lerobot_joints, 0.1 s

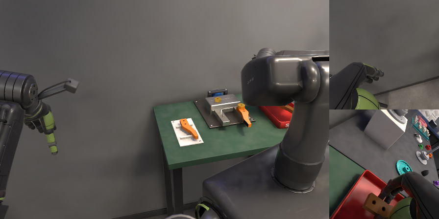R joints 144 61 -142 100 -91 112 -47, 391 -473 59, -3 2 -100, -35 -93 -1, 23, tips 15 27 124, 23 65 125, 6 65 126, -10 42 56, -22 42 51. L joints 102 71 -60 101 84 -98 28, 450 382 183, 0 0 -100, -100 0 0, 96, tips 15 12 123, 21 -106 124, 4 -106 125, -13 -107 122, -28 -104 102. Torso joints 273. Base. Camera -126 307 545, 77 -36 -52, -46 -89 -6
{"right_j1.pos": 144.2, "right_j2.pos": 60.8, "right_j3.pos": -142.0, "right_j4.pos": 100.2, "right_j5.pos": -91.4, "right_j6.pos": 112.0, "right_j7.pos": -46.7, "right_grip.pos": 24, "right_thumb_x.pos": 15.0, "right_thumb_y.pos": 27.5, "right_thumb_z.pos": 124.1, "right_index_x.pos": 23.1, "right_index_y.pos": 65.2, "right_index_z.pos": 125.2, "right_middle_x.pos": 6.4, "right_middle_y.pos": 65.3, "right_middle_z.pos": 125.6, "right_ring_x.pos": -10.4, "right_ring_y.pos": 41.8, "right_ring_z.pos": 56.1, "right_little_x.pos": -21.8, "right_little_y.pos": 41.6, "right_little_z.pos": 51.0, "left_j1.pos": 102.2, "left_j2.pos": 70.8, "left_j3.pos": -59.5, "left_j4.pos": 101.0, "left_j5.pos": 83.5, "left_j6.pos": -98.2, "left_j7.pos": 27.6, "left_grip.pos": 100, "left_thumb_x.pos": 15.1, "left_thumb_y.pos": 12.0, "left_thumb_z.pos": 123.1, "left_index_x.pos": 21.1, "left_index_y.pos": -105.7, "left_index_z.pos": 124.2, "left_middle_x.pos": 4.0, "left_middle_y.pos": -106.2, "left_middle_z.pos": 125.3, "left_ring_x.pos": -12.5, "left_ring_y.pos": -106.9, "left_ring_z.pos": 121.5, "left_little_x.pos": -28.1, "left_little_y.pos": -104.4, "left_little_z.pos": 102.2, "t1.pos": 273.2, "forward.pos": 0.0, "left.pos": 0.0, "turn_left.pos": 0.0}

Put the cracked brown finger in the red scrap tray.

{"right_j1.pos": 139.5, "right_j2.pos": 62.7, "right_j3.pos": -140.0, "right_j4.pos": 101.4, "right_j5.pos": -93.5, "right_j6.pos": 110.7, "right_j7.pos": -44.9, "right_grip.pos": 8, "right_thumb_x.pos": 16.3, "right_thumb_y.pos": 46.2, "right_thumb_z.pos": 118.9, "right_index_x.pos": 22.7, "right_index_y.pos": 55.7, "right_index_z.pos": 122.4, "right_middle_x.pos": 5.6, "right_middle_y.pos": 56.0, "right_middle_z.pos": 121.3, "right_ring_x.pos": -10.1, "right_ring_y.pos": 41.7, "right_ring_z.pos": 56.6, "right_little_x.pos": -21.2, "right_little_y.pos": 41.2, "right_little_z.pos": 51.7, "left_j1.pos": 102.0, "left_j2.pos": 71.0, "left_j3.pos": -59.6, "left_j4.pos": 101.1, "left_j5.pos": 83.5, "left_j6.pos": -98.0, "left_j7.pos": 27.6, "left_grip.pos": 100, "left_thumb_x.pos": 15.1, "left_thumb_y.pos": 12.0, "left_thumb_z.pos": 123.1, "left_index_x.pos": 21.1, "left_index_y.pos": -105.7, "left_index_z.pos": 124.2, "left_middle_x.pos": 4.0, "left_middle_y.pos": -106.2, "left_middle_z.pos": 125.3, "left_ring_x.pos": -12.5, "left_ring_y.pos": -106.9, "left_ring_z.pos": 121.5, "left_little_x.pos": -28.1, "left_little_y.pos": -104.4, "left_little_z.pos": 102.2, "t1.pos": 274.6, "forward.pos": 0.1, "left.pos": 0.0, "turn_left.pos": 0.0}
